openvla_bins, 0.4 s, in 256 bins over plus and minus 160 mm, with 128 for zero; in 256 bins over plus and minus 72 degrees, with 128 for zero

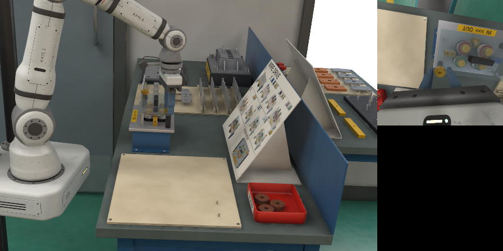R -62 -55 1569, -6 93 38, -26 -38 89, 35. Base. Camera 685, 6 -92 -38

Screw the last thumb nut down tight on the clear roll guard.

128 128 128 134 44 94 81 128 128 128
